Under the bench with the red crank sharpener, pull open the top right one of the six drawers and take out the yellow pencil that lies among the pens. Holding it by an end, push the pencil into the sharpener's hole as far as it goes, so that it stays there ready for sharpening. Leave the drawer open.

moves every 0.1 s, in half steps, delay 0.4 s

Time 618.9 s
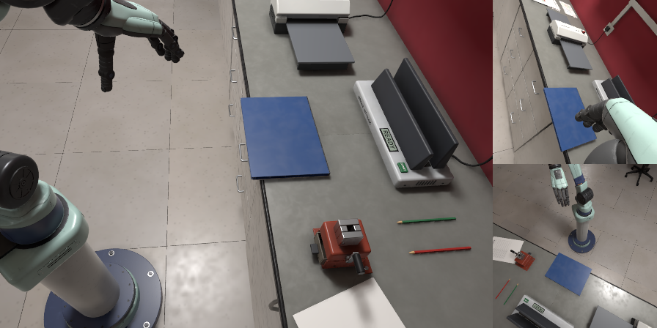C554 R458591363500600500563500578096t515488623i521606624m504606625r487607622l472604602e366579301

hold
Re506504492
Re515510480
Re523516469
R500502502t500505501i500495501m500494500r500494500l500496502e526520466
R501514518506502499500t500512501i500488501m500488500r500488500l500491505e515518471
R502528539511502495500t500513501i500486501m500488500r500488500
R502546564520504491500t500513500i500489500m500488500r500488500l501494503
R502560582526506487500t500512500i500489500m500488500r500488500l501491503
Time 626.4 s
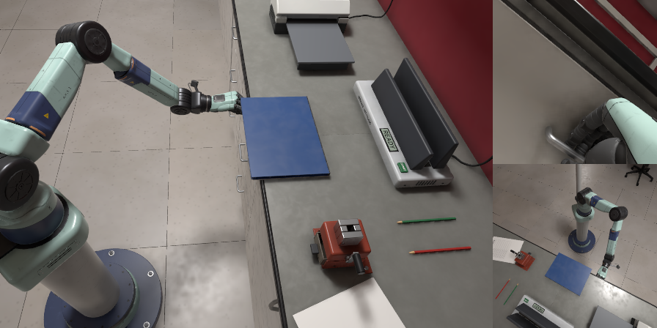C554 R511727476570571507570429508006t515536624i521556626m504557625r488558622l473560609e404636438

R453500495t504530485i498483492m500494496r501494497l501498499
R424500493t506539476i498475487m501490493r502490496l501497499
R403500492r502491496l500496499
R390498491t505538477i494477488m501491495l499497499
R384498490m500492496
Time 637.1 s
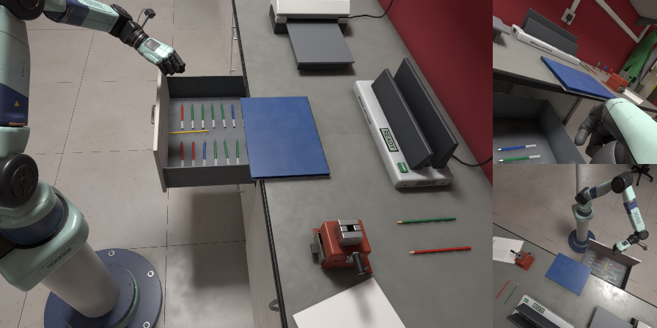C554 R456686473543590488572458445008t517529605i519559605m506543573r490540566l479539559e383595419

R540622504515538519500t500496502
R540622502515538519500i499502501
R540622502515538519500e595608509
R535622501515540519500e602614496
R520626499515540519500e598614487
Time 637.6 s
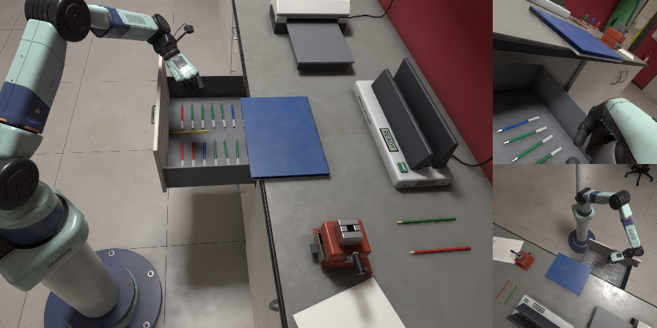C554 R469708475526596488556475421007t518531606i518562607m506544574r490540566l478539560e400612429

R497624497515538519500e575606485
R467614494514532515500e552578487
R443596494511524512500e532548488
R430574493508516508500
R430558491506512507500
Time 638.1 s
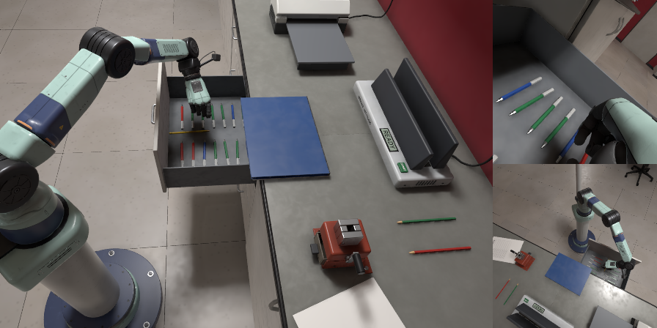C554 R475736475510599493532491406008t518530606i518563608m506544574r490540566l478539560e420637431

R438542493503508505500e503504497
R451532494503506503500e509506496
R470520497e511508493
R487510499500502502500e507504496
hold
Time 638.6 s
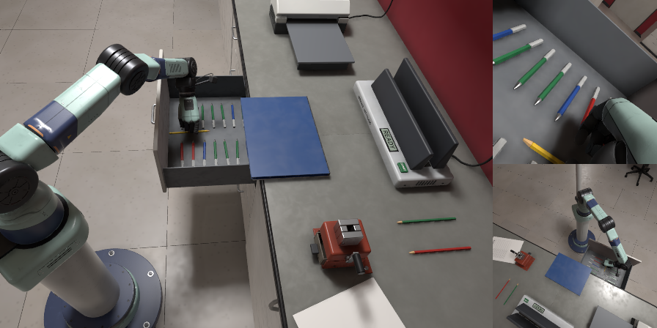C554 R462754474501600499516499401008t518530606i518563608m506544574r490540566l478539560e427648429

hold
hold
R502500500
R506500500
R511500501
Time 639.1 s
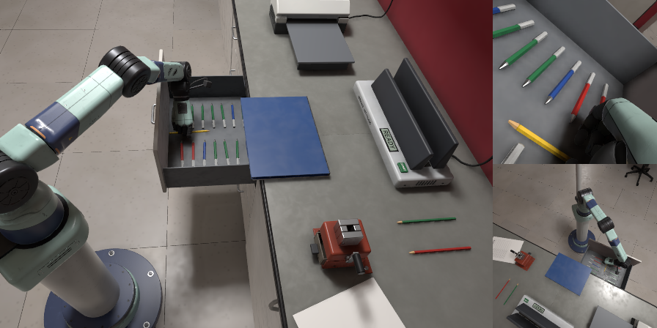C554 R457758473500600500514500401008t518530606i518563608m506544574r490540566l478539560e428649428

R515500502
R515500502
R515500502
R513500503
R513500503
R513500503
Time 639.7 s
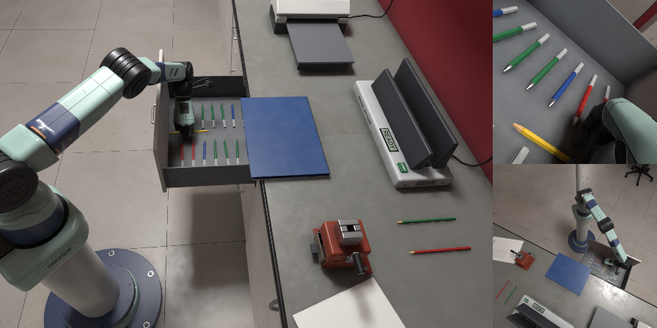C554 R459758474500600500514500401008t518530606i518563608m506544574r490540566l478539560e428650428

R514502505
R514504505
R512506505
R512506505
R509508504
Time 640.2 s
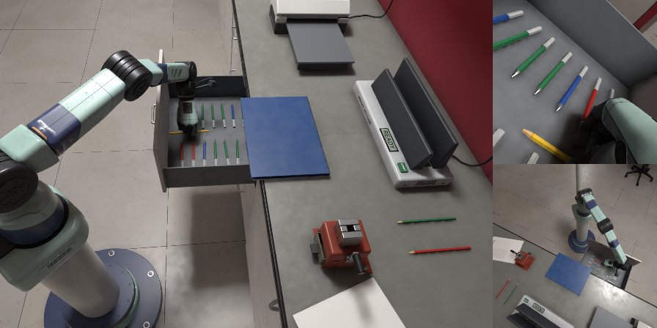C554 R462758474500600500514500401008t518530606i518563608m506544574r490540566l478539560e429652428

R507512502
R502514501
R502512501
R500510502
R500510500
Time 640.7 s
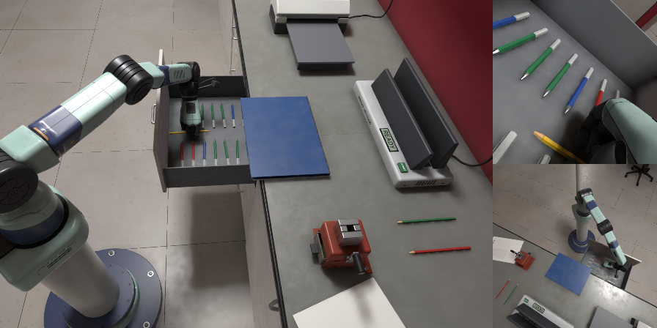C554 R465759475500600500514500401008t518530606i518563608m506544574r490540566l478539560e429655428

R500510500
R500500500
hold
Ri500501501
hold
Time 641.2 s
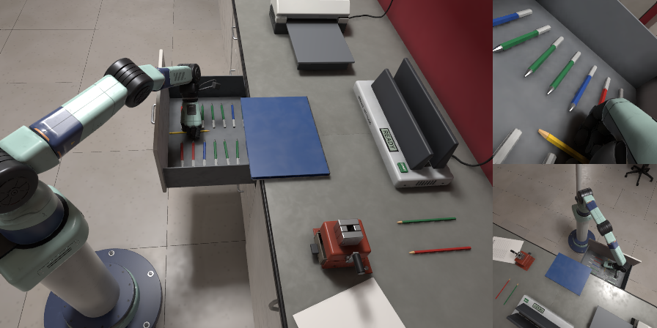C554 R465761475500600500514500401008t518530606i518563607m506544574r490540566l478539560e429658428

hold
R500500500
Rt500505500i500496500
Ri500495500
hold
Rt500502500i501495500
Ri501495500
Rt500497500i501495500
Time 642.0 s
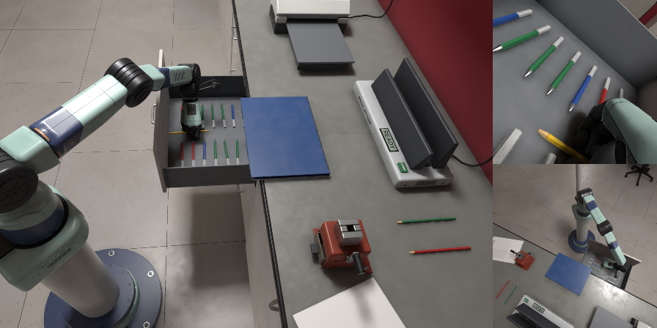C554 R465761475500600500514500401005t518532606i518562608m506544574r490540566l478539560e429658428

Rt500496500i500495500
Rt500501499i500500499m500500499r500500499
Rt500505498i500498498m500500497r500500497l501501498
Rt501506498i501497498
Rm500500497r500500497l501500497
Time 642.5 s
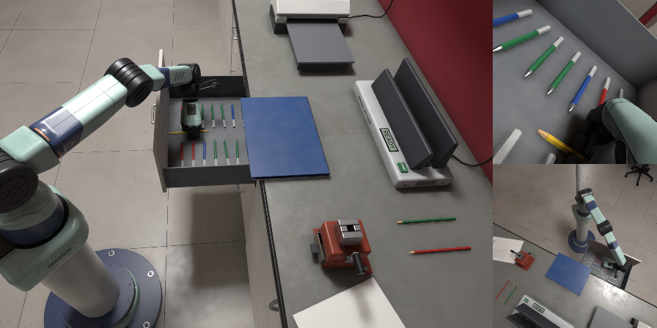C554 R465761475500600500514500401000t518534606i519555608m506544574r490540566l478539560e429658428

Rt500504499m500500497r500500497l501500497
R501496498i500496498m500500497r500500497
R505490495m500500497r500500497l500500498
R514486490m500500497r500500497l500500498
R528484487
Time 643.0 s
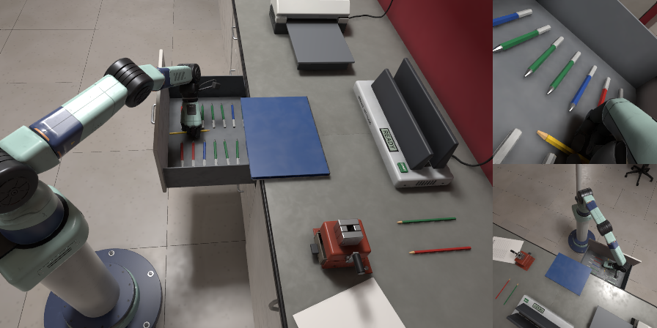C554 R465761475500600500514500401000t518535606i519554607m506544571r490540563l479539557e429658428

R545486489m500500497r500501497l500501498
R556492494
R560500499m500500497l500501498
R554508503
R542514504m500501498r499501499l500501499
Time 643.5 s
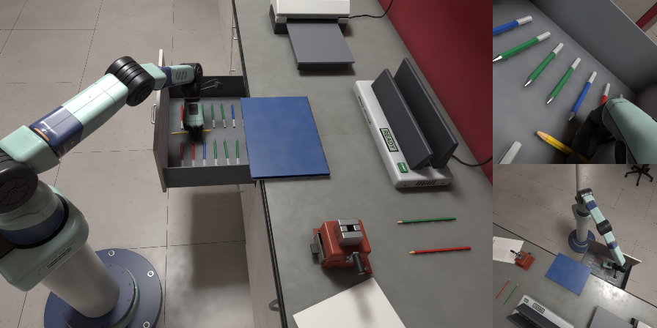C554 R468759474500600500514500401000t517536606i519554608m506544566r490540559l479540554e430656427

R528516503
R513514503t500502499i500498499r500501500
Rt500499500i500499500m500499501r501499501l500499500
Rt500498500i500502500
Rt500496500i499505500
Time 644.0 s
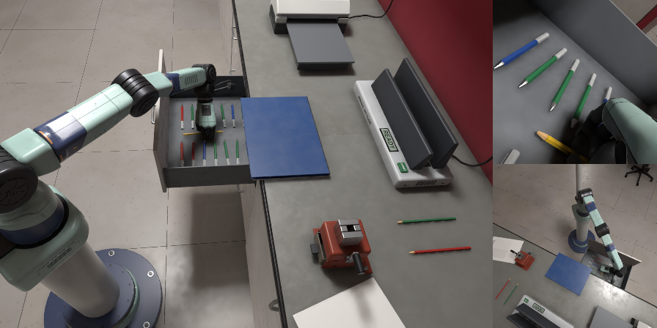C554 R479759474499600500514500401000t517536606i519554608m507545563r490541556l478541551e432665426

Rt500491501i499511499m500500502r500500502l500500501
Rt500494501i499510500m500500506r500499502l501498503
Rt500498500i499506500r499500505l501499505
Rm500500506r499500504
R500498500m500500505r500499503l500500502
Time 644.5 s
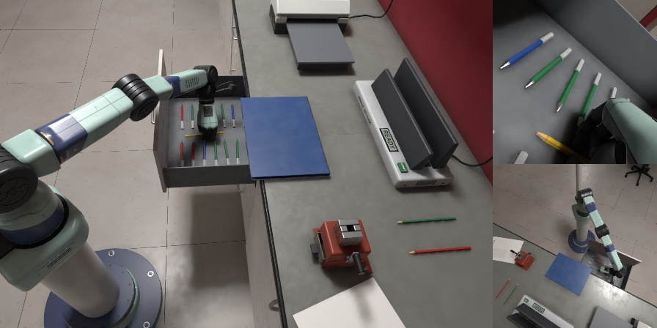C554 R481761474500600500514500401003t517532606i518557608m507544563r491540557l478540551e431669426

R498492499m500500504r500500502l500500502
R485486498r500500502
R468484496r500500502l500500502
R447488493m500500501r500500502l500500502
R429492489
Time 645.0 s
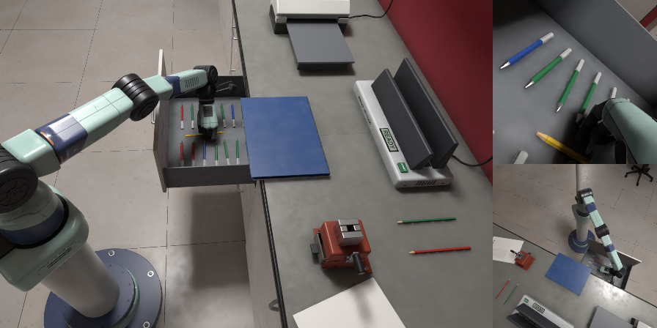C554 R480761474500600500514500401011t517528606i517565607m507544572r490539563l479539556e431669426

R423498489r500501501
R427504490
R444510492e487470507
R464514495
R483514496
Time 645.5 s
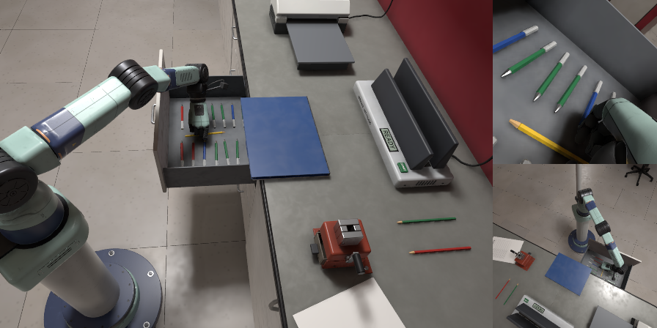C554 R471758472500600500514500401011t517528606i517565608m507544574r490540566l478539559e432657426

R494512500
hold
hold
R498512499i499501502
hold
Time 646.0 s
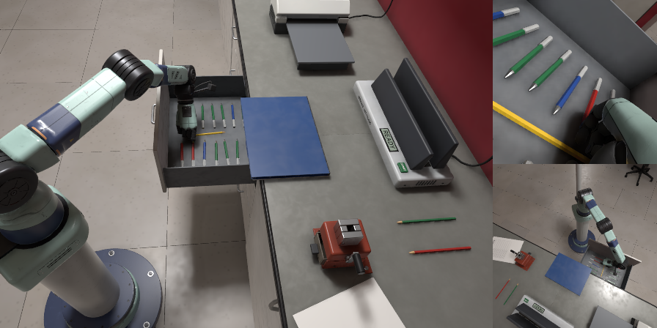C554 R461760471500600500514500401010t517529606i518564606m507544574r490540566l478539559e430650427

Rt500500501
Ri499501503
R500508500t500502500i500500501
R506500499t500504498i500497499m500500497r500500498l501500498
R510498498t501505498i501496499r500500497
R516500498m500500497l501501497
R515506500t500498501i500502501m500500502r500500502l500500502
R511510501r500500502l500500502
R504510501r500500502
Rt500498501
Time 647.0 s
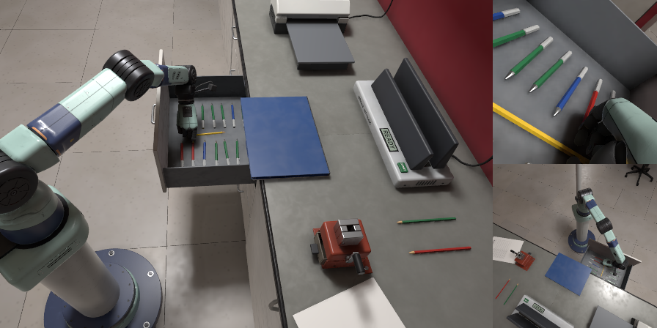C554 R462760471500600500514500401004t518533605i518561606m507544571r490540564l479539558e430651427

hold
Rt500497502
Rt500503501i500496500
hold
Rt500503500i500496500
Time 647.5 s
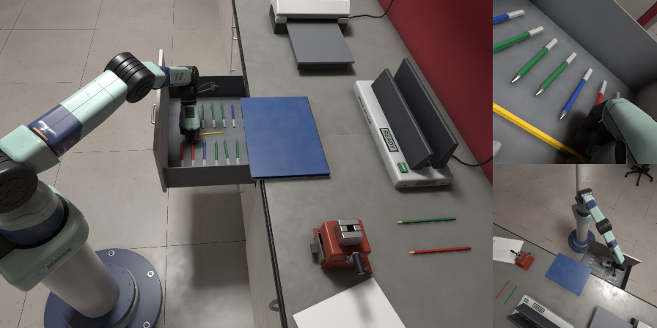C554 R464760471500600501514501401007t518532605i518564607m507544574r490540566l479539559e431652426

Rt500503500i501496500
Ri501496500
Rt500498500i501496500
R500506498i500496501
Ri500496500
Rt500499500i500498500
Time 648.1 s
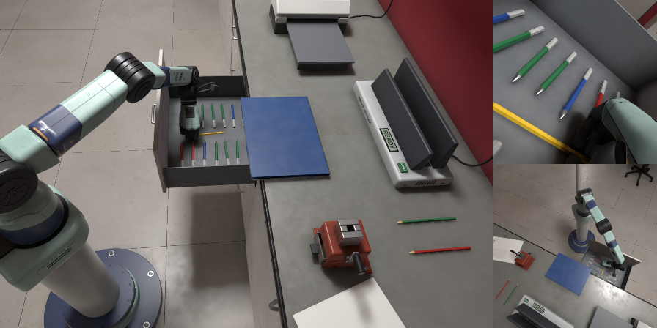C554 R464760471500600501514501401002t518534606i518559607m507544574r490540566l479539559e431652426

Rt500503499i500498498
Rt500506498i500497497m500500497r500500497l500500497
Rt500505499i500498499
Ri500497499m500500497r500500497
Ri501496498m500500497r500500497l501501498
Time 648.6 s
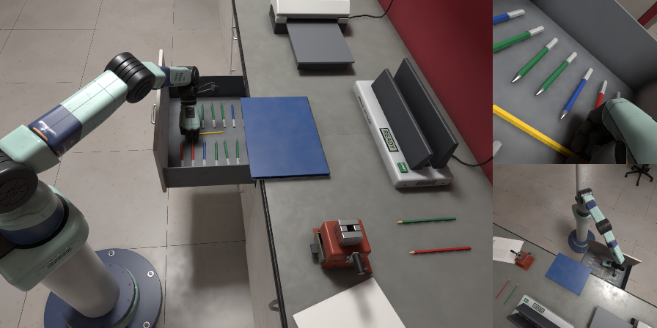C554 R464760471500600501514501401000t518533606i519553608m507544574r490540566l479539559e431652426

R500502498m500500497l501501498
R504500499m500500497r500500497l500501498
R510498499
R519498501m500500497r499501498l500500498
R521500503t500502499i500498499m500501498
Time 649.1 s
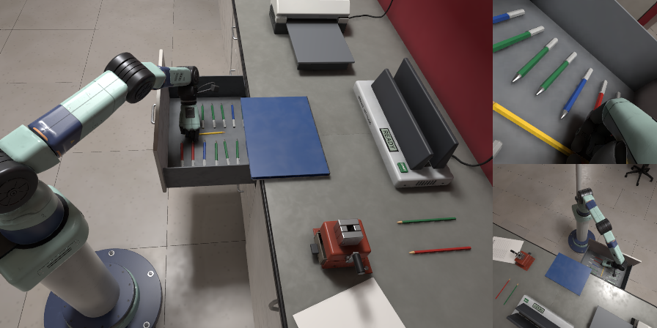C554 R464761471500600500514500401000t518535606i519553607m507544570r490540562l479540556e431652427

R517504504t500501499m499500500l501500500
Rt500501500i500499500m500500501l500500501
Rt500500501i501500500r500500501
R500504500t500498500i500502500
Rt500495500i499504500
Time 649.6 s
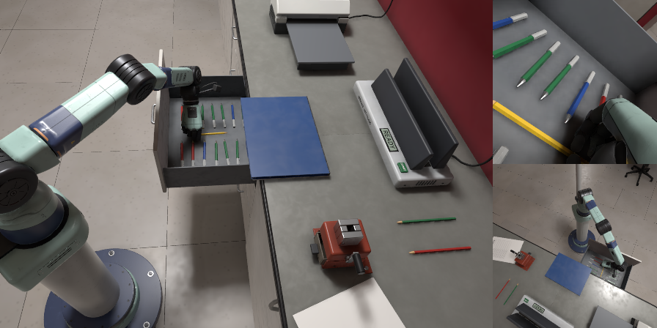C554 R467760471500600500514500401000t518535606i519553607m507544566r490541559l479541553e431654426

Rt500493500i499510500m500499502r500499501l501500501
Rt500495500i499508500m500499505r500499503l500500502
Rt500500501m500500506r500498503l500500503
Rt500502500r500500502l500500502
R498498499m499500503r500500502l500500502
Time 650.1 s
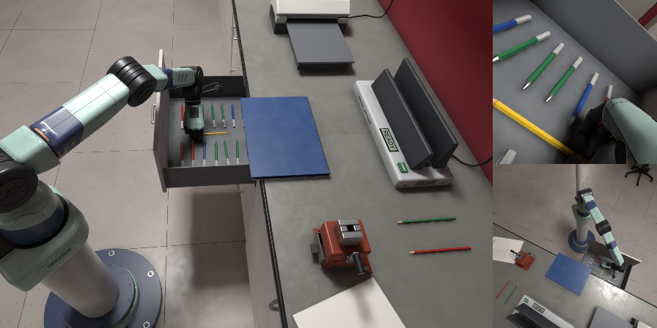C554 R468761472500600500514500401002t517533606i519555607m507544566r490541559l478541554e431655426

R491498498r500500502
R485496498r500500502
R479498497l501500501
R481500499r500501501
R487504499r500501501l500499501
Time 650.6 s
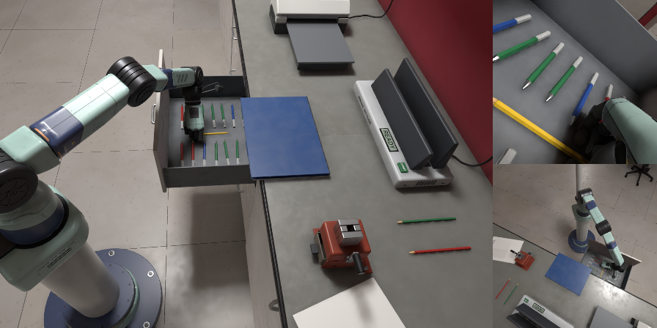C554 R468761471500600500514500401008t517530606i518563608m507544573r490539563l478540557e431655426

Rl500499501
Rr500500501
hold
hold
Rt500505500i500495500
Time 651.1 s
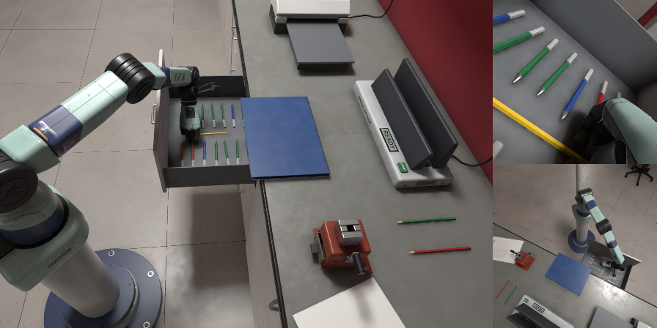C554 R464761471500600500514500401008t517531606i518563608m506543574r490540565l479540559e431653426

hold
hold
Ri500495500
Rt500501500
Rt500497500i500495500
Ri501495500
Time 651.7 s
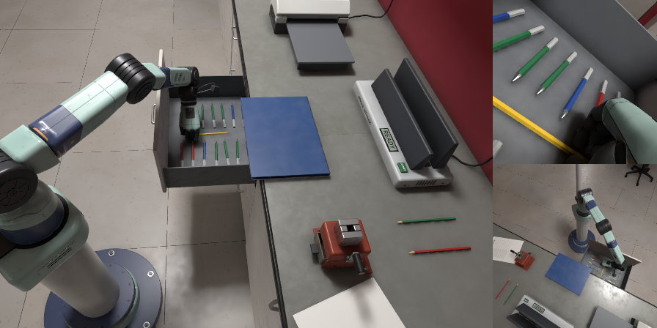C554 R464761471500600500514500401002t517535606i518559608m506543574r490540566l478539559e431653427

R500502500t500497500i501495500
Rt500503499i500499499r500500499
Rt500506498i500499498m500500497r500500497l501500498
hold
Rt501504499i501497499m500500497r500500497l501500497
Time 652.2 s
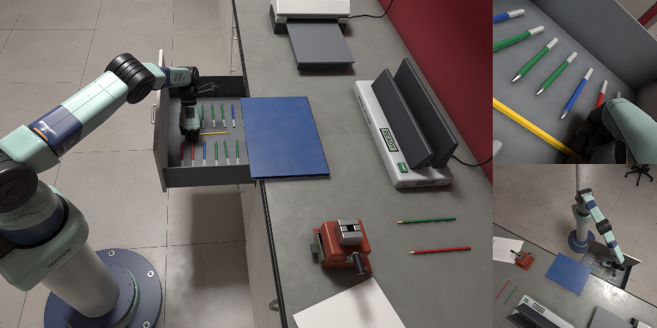C554 R464761471500600500514500401000t517533606i519554608m506543574r490540566l478539559e431653427

Rm500500497r500500497
R500502500m500500497r500500497l500500498
Ri500497498m500500497r500500497l500500498
Rt500503499m500500497l500500498
hold
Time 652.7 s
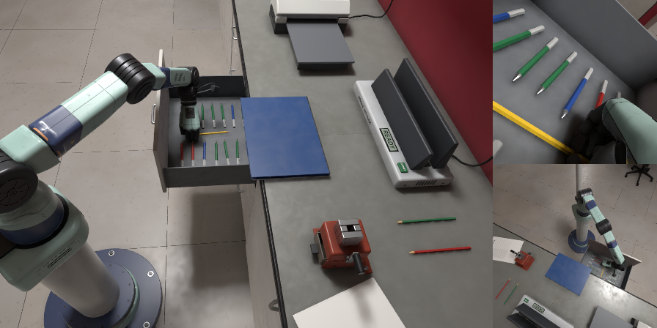C554 R464761471500600500514500401000t517535606i519554607m506543570r490540563l479540557e431653427

Ri500497499m500501498r500501498l500501498
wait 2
R498498499m500501499r499502499l500501499
R498494499
R500488500
R500480500t501504499i501496498
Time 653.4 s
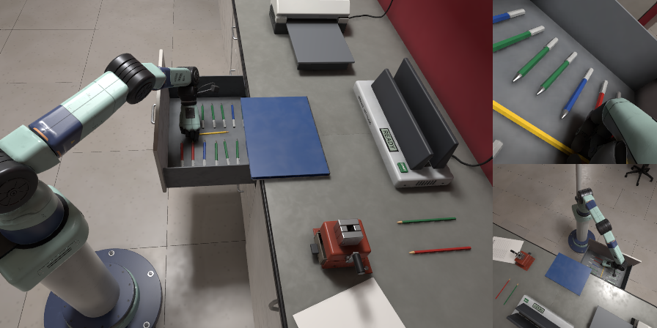C554 R464761471500600500514500401000t517535606i519553608m506544565r490540558l478541553e431653427

R502462500500498500500
R502440500
R504410501500494498500
R502388501500492498500
R505372503499488496500
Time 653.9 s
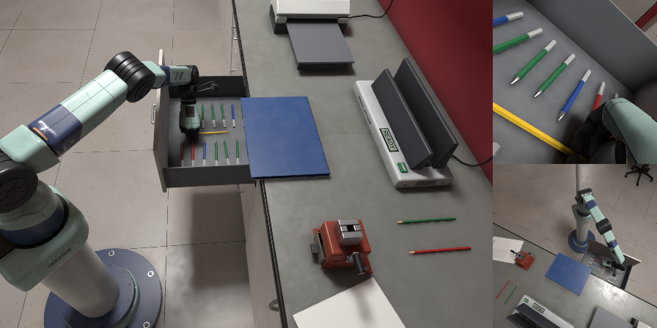C554 R464759471500600500514500401000t518535606i519554608m506545564r490542557l478541552e431651426

R508366500499484496500
R511362501499482494500e477400475
R511362501499480494500
R509362502499480494500
R510362499499478494500
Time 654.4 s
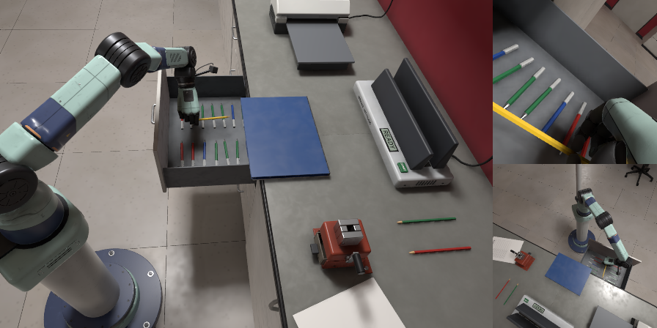C554 R465737471502600500520500402000t518536606i519554608m506545564r490542557l478541552e431635423

R512362497499478494500
R515362492497478495500
R521368478491478498500
R529376462486476503500
R540392438480476509500
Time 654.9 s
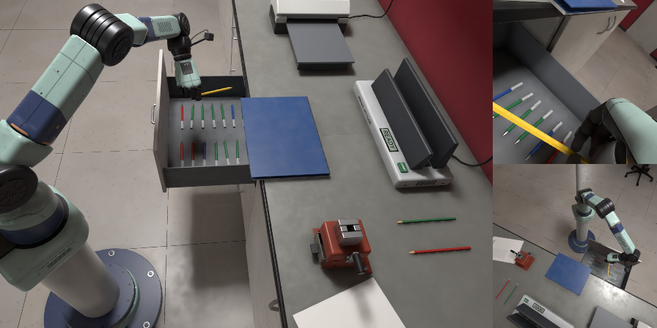C554 R467706471506600500535498406000t518536606i519554608m506545564r490542557l478541552e426614416

R548408420474476513500
R554422406471476516500
R557432399468476519500
R558436396466476519500
R558438396466478519500
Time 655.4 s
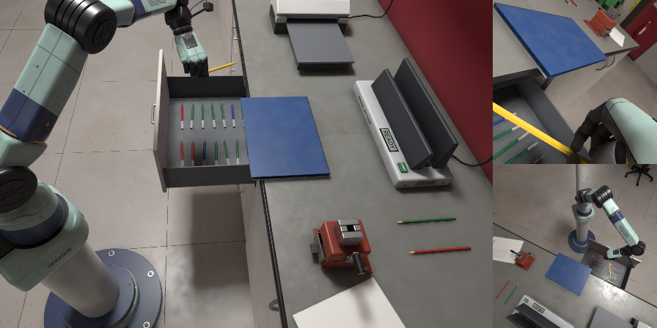C554 R473678463505600493552491415000t518536606i519554608m506545564r490542557l478541552e423599406

R558440394466478519500
R558440394468478519500
R558440394468476519500e493472458
R556440395466476519500
R556438395466476519500
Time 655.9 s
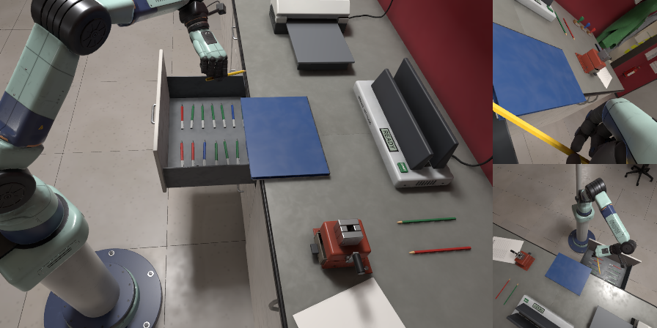C554 R486663440494595468568481429000t518536606i519554608m506545564r490542557l478541552e424591394

R556440395466478519500
R556440395468478519500
R556442397466476519500
R558444394465476517500
R561448393465478517500
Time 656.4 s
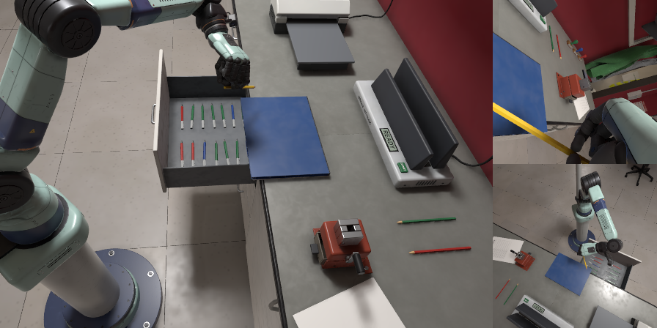C554 R498649415489582444582477449000t518536606i519554608m506545564r490542557l478541552e423585385

R565454392465480517500
R569460391463480518500
R572466393463480516500
R574470392462482514500
R576474392462482514500
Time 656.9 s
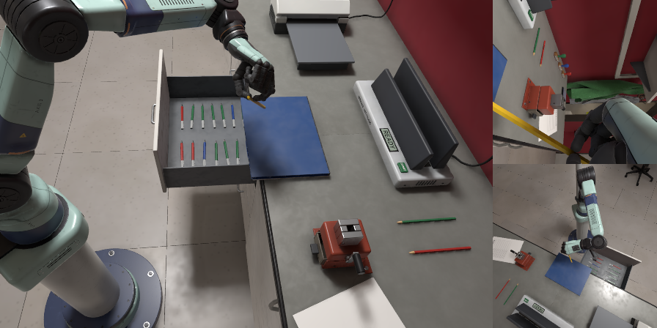C554 R511636391489563423593479470000t518536606i519554608m506545564r490542557l478541552e422581376

R576476392462482514500
R576476392463482516500
R576478392462482514500
R572484393466482513500
R567492398470484512500
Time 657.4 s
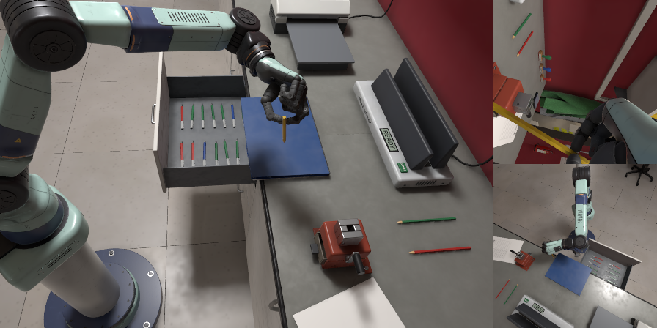C554 R528627367495538407598485488000t518536606i519554608m506545564r490542557l478541552e424581370

R560502410476486510500
R552508423480488509500
R542510438485490508500
R531510451489492505500
R519506470
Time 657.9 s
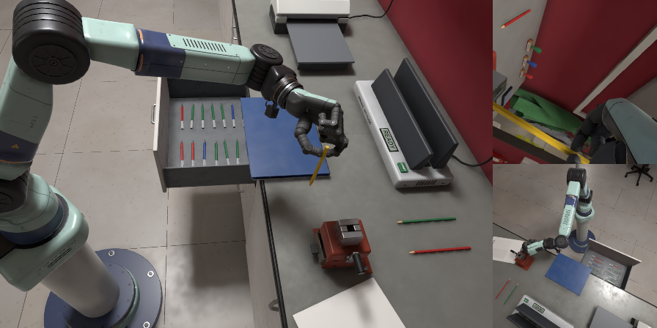C554 R544623343504512401600495503000t518536606i519554608m506545564r490542557l478541552e428582364

R509502485496496501500t499504498
hold
R500500500
hold
hold
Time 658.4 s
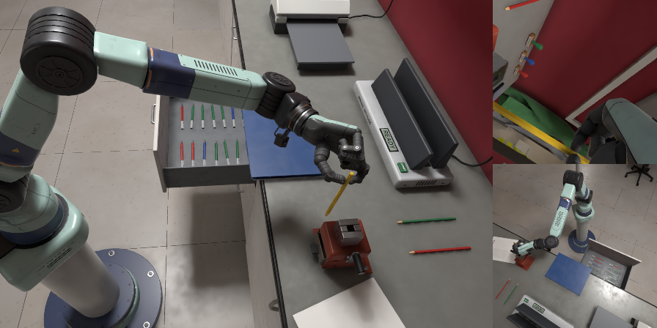C554 R552624331509503400600500509000t518536606i519554608m506545564r490542557l478541552e432585361

hold
R507500496501500498500
R515498492500500494500
R525498485502500491500
R531500484499500490500
R534502481499500490500
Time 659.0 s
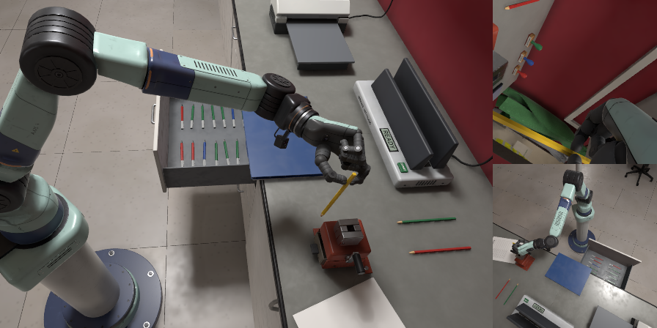C554 R552624331510502401599500510000t517536606i519554608m506545564r490542557l478541552e432585361

R532500481499500490500
R529500482500500492500
R525500485500500494500
R522502488501500496500
R516502492501500496500
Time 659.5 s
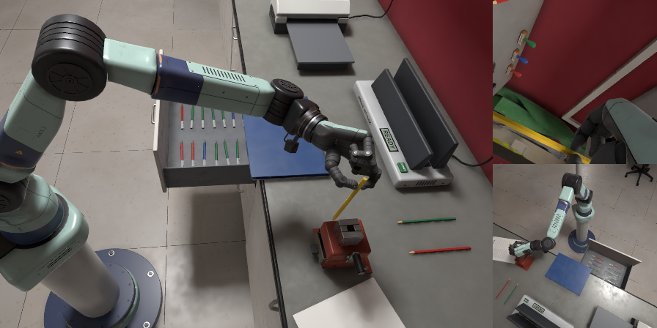C554 R557624328510502401599494510000t517536606i519554608m506545564r490542557l478541552e436588361

R509500496
hold
hold
hold
R500504500
